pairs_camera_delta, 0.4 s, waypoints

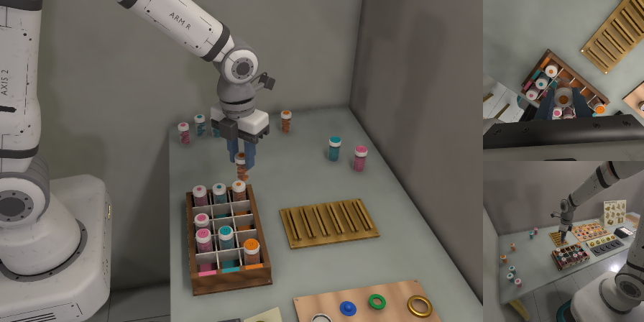R 1 -4 883, 5 78 62, 80 34 -50, 30. Base. Camera 704, -5 -79 -61

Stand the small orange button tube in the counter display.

position x=-2 y=+58 z=+32 rotation rx=-0.3 ry=-0.1 rz=+0.1 grip=-5 | base forward=+0 left=+0 turn_left=+0.0
